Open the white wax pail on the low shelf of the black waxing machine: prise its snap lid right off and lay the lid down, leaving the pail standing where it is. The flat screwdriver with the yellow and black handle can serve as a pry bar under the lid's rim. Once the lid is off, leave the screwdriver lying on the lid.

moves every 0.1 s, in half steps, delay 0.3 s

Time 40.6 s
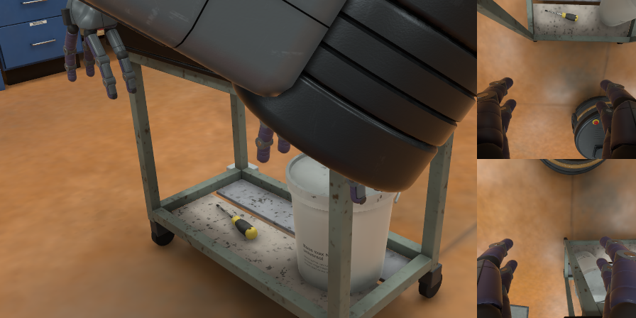C525 R523581420500600500434500575152t522413676i522587676m478587676r478413676e516511312 L423577523500600500566500425151t522588676i522412676m478412676r478588676e332489473

hold
Rt500498499i500503499m500503499r500497499
Rt500490494i500510495m500510495r500490495
Rt500481487i500520489m500520489r500480489
Rt500477483i500524485m500524485r500476485
Rt500481486i500520487m500520487r500480487
Rt500489491
Rt500497497
Rt500500499i500502498m500502498r500498498
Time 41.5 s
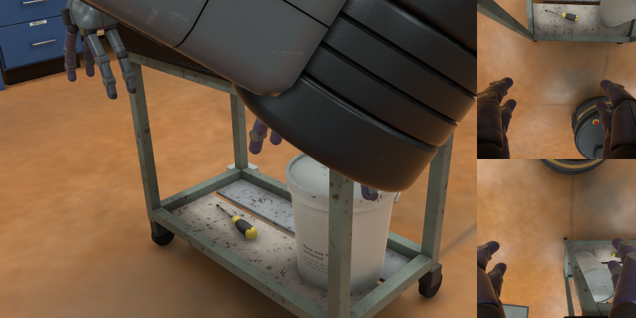C525 R523581420500600500434500575152t522391662i522608665m478608665r478392665e516511312 L423577523500600500566500425151t522588676i522412676m478412676r478588676e332489473

Lt500499500i500501500m500501500r500499500
R479492519505502491500 L497494497502476499500t500491500i500509500m500509500r500491500
R448482550514504479500 L497488493502438496500t500488500i500512500m500512500r500488500
R427474569519504469500 L494484489502416493500t500489500i500511500m500511500r500489500
R423472573521504465500 L493484488502410490500t500492500i500511500m500511500r500489500
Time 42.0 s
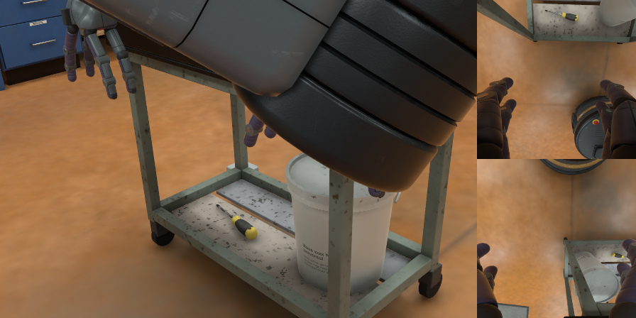C525 R522581422503600502434501575152t522385656i522615659m478615659r478385659e516512312 L423577523500600500572500430151t522585676i522415676m478415676r478585676e331488473

R424474572522506467500 L494484487501408492500t500495500i500511500m500511500r500489500
R424476572523506468500 L496484488500410490500t500495500i500511500m500511500r500489500
R424476572523504468500 L496484488498410488500t500494500i500511500m500511500r500489500
R424474572522504467500 L493484488497410490500t500493500i500511500m500511500r500489500
R425474573522504467500e462508577 L494484489496410488500t500492500i500511500m500511500r500489500
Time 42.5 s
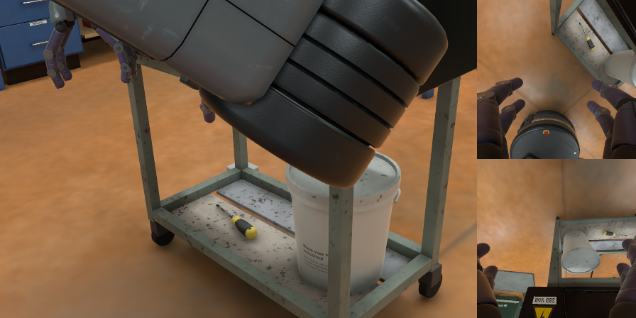C525 R503573442532593519439505579152t522385656i522615659m478615659r478385659e510517325 L422572520506600505599493508118t522571676i522434676m478434676r478566676e324483471

R425476573523504468500e458504578 L498486491496410488500t500492500i500512500m500512500r500488500
R427478572523502468500e449502577 L497490493494410487500t500491500i500512500m500512500r500488500
R426478570523502468500e442500578 L496492495493412485500t500491500i500512500m500512500r500488500
R446482551518502478500 L497496497493412485500t500491500i500512500m500512500r500488500
R476492522508500491500 L499500498492412483500t500491500i500512500m500512500r500488500
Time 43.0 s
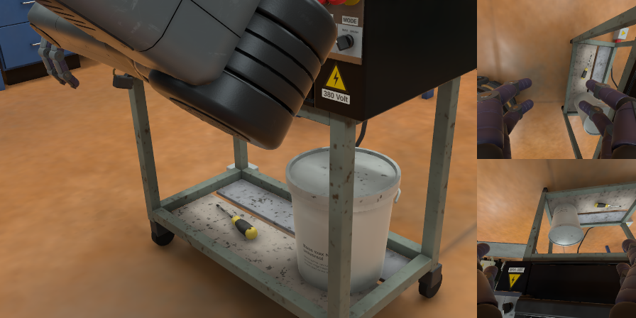C525 R483566463559573534444506583152t522385656i522615659m478615659r478385659e497520347 L420568517512599510556485582090t522559676i522450676m478450676r478550676e319476469

R500500503 L502498499493434488500t500489500i500510500m500510500r500490500
L500498497496472495500t500488500i500505500m500505500r500495500
Lt500488500i500504500m500504500r500496500
L498500501500500500500t500499499
Lt500493498i500513497m500513497r500487497
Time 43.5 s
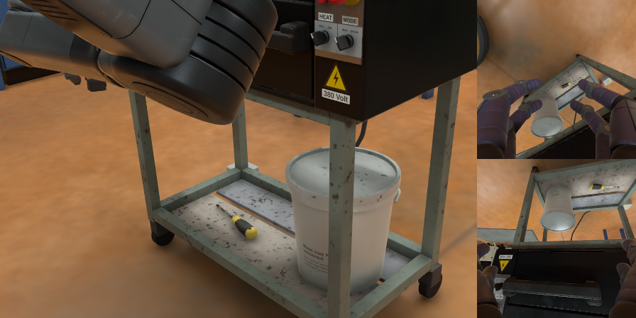C525 R476563470567564539446505584152t522385656i522615659m478615659r478385659e491520355 L420568517516598513494488599059t522543676i522465676m478465676r478535676e316473469

Lt500495500i500501500m500501500r500499500
Lt500492499i500509498m500509498r500491498
Lt500499501i500494501m500494501r500506501
R500504500 L502504499t500500501
R500510500e501510502 L502510499e500510500
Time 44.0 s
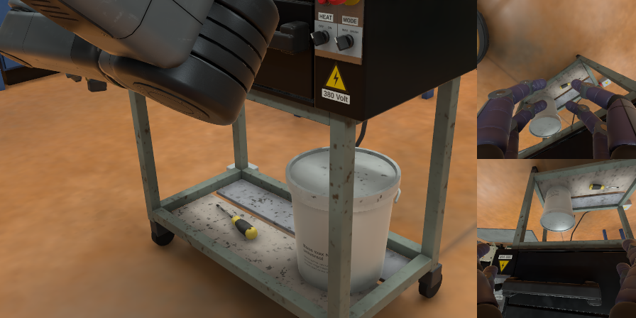C525 R476563470566564539446505584152t522385656i522615659m478615659r478385659e491520354 L420568517516598513494488599042t522533675i522472675m478472675r478528675e316472468

R500516500e501518502 L500516500e500516500
R500522500e500524500 L500522500e499522498
R500526500e500528500 L500528500e500528500
R499534498e500536500 L499534498e500536500
R500540500e500540500 L500540500e500540500
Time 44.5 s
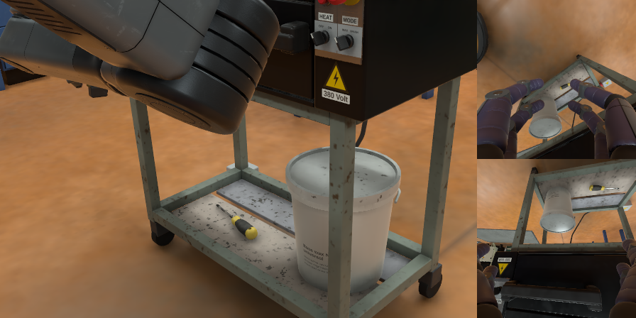C525 R476566470566564539446505584152t522385656i522615659m478615659r478385659e492522355 L420571517516598513494488599046t522533676i522468676m478468676r478532676e316475469

R500546500e500542500 L500546500e500542500
R500550500e499544498 L500550500e500546500
R500550500e499544498 L500548500e500546500
R500542500e500542500 L500542500e500542500
R500540500e500542500 L500540500e500540500
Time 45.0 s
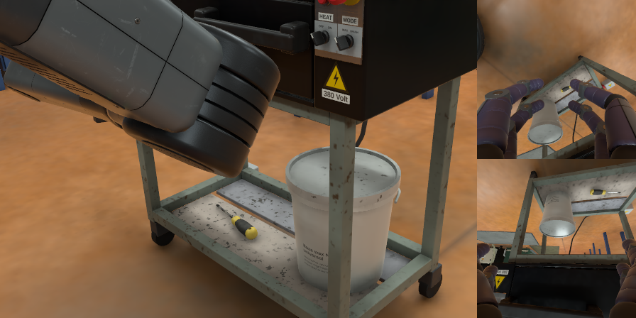C525 R476579470566564539446505584152t522385656i522615659m478615659r478385659e491534355 L420583517516598513494488599046t522533676i522468676m478468676r478532676e317487469

R500540500e502542499 L499540498e500540500
R500544500e500542500 L500544500e500544500
R502540499e500542500 L500540500e500542500
R500538500e502542499 L500540500e500540500
R500540500e500542500 L500540500e500542500
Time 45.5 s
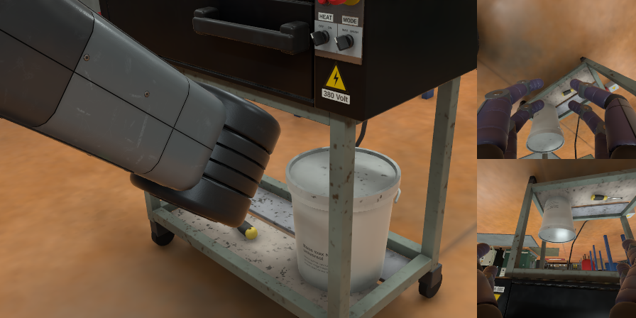C525 R476591470566564539446505584152t522385656i522615659m478615659r478385659e491546355 L420596517516598513494488599046t522533676i522468676m478468676r478532676e317499469

R500544500e500542500 L500542500e500544500
R500542500e500542500 L500540500e500542500
R500542500e500542500 L502542499e500542500
R500540500e500542500 L502540499e500540500
R500542500e500542500 L500542500e500542500
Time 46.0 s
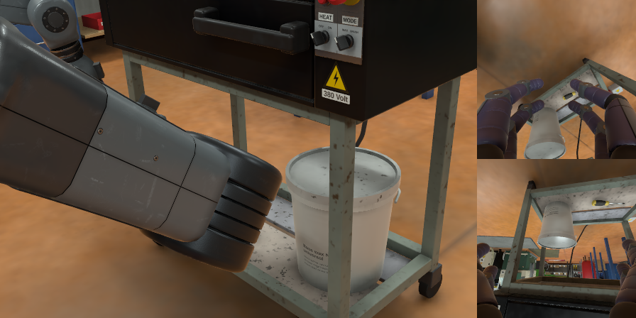C525 R476603470566564539446505584152t522385656i522615659m478615659r478385659e491558355 L420607517516598513494488599046t522533676i522468676m478468676r478532676e317511469

R499540498e502542499 L500540500e500542500
R499542498e502542499 L500542500e500542500
R502542499e500542500 L500542500e500542500
R503542500e499542498 L500542500e500542500
R500540500e500540500 L500540500e500540500
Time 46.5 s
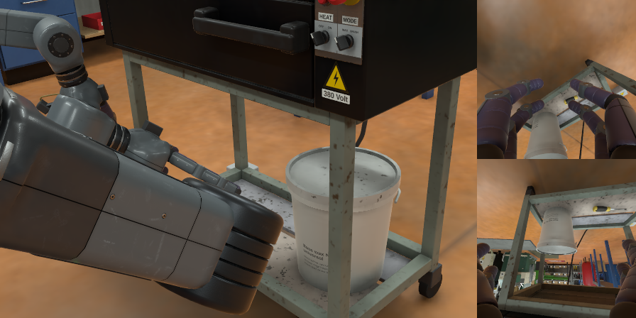C525 R476614470566564539446505584152t522385656i522615659m478615659r478385659e491570354 L420619517516598513494488599046t522533676i522467676m478468676r478532676e317523469

R500538500e500540500 L500538500e500540500
R500540500e500540500 L500540500e500542500
R500540500e500540500 L500540500e500540500
R500538500e500540500 L499538498e500538500
R500538500e500540500 L500538500e500540500
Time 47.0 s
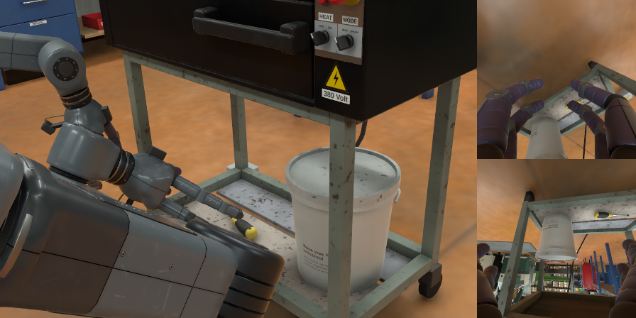C525 R476625470566564539446505584152t522385656i522615659m478615659r478385659e491579354 L420629517516598513494488599046t522533676i522468676m478468676r478533676e317532469

R499542498e500540500 L500542500e500542500
R500542500e500540500 L500542500e500540500
R500540500e500540500 L500540500e500540500
R500538500e500540500 L500538500e500540500
R500538500e500540500 L500538500e500540500
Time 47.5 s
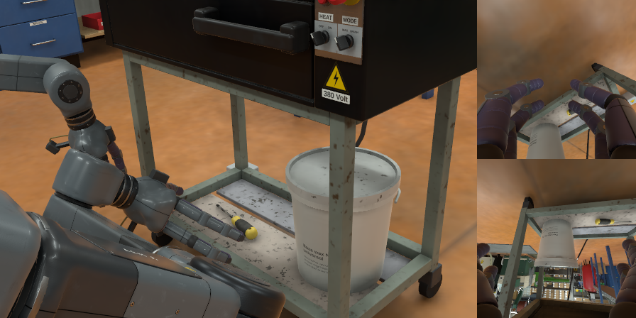C525 R476636470566564539446505584152t522385656i522615659m478615659r478385659e491590354 L420641517516598513494488599046t522533676i522467676m478468676r478533676e317543469

R500538500e500540500 L500538500e500538500
R500538500e500540500 L500538500e500538500
R500540500e500540500 L500540500e500540500
R500540500e500540500 L500540500e500540500
R500540500e500540500 L500538500e500540500
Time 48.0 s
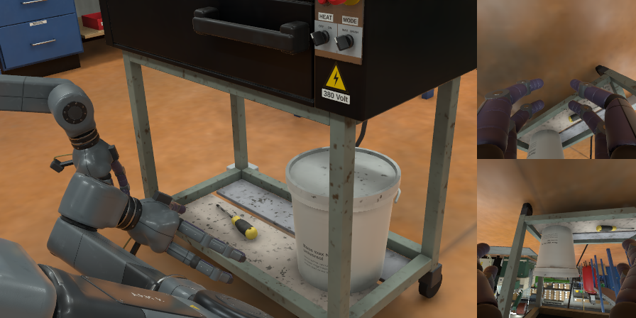C525 R476648470566564539446505584152t522385656i522615659m478615659r478385659e491604354 L420653517516598513494488599046t522533676i522467676m478468676r478533676e317557469

R500538500e500540500 L500538500e499540498
R500534500e502538499 L500536500e499538498
R500530500e503536500 L500530497e499534498
R502524499e503532500 L500522500e497528500
R500516500e503522500 L500516500e500520500
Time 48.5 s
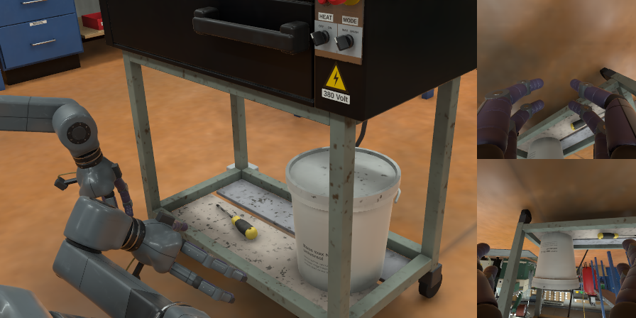C525 R476659470566564539446505584152t522385656i522615659m478615659r478385659e491615354 L420664517516598513494488599046t522533676i522467676m478468676r478532676e317568469

R500510500 L500510500e500510500
Le499508498
hold
hold
hold
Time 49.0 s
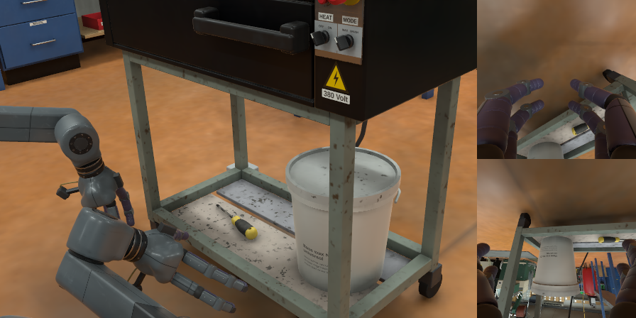C525 R476663470566564539446505584152t522385656i522615659m478615659r478385659e492619355 L420667517516598513494488599046t522533676i522467676m478468676r478533676e316572468

hold
R500502500 L502502499
R500512500e500512500 L502512499e501508502
R500526500e500526500 L500526500e500522500
R500536500e500536500 L498536501e499534498
